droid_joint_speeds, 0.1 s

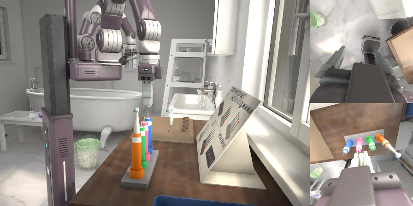R joints 95 19 40 85 1 37 -54, 27 -578 234, 1 1 -100, -67 -74 -2, 15. L joints 14 23 6 109 0 42 -15, 424 281 318, 0 0 -100, 0 -100 0, 94. Torso joints 831. Base. Camera -372 -1203 370, 56 81 -19, 83 -56 3

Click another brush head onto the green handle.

[0.26, 0.44, -0.11, -0.41, 0.00, 0.08, -0.26, 1.00, 0.00, 0.00, 0.00, 0.00, 0.00, 0.00, -0.01, 0.00, 0.001, 0.000, 0.000, 0.00]
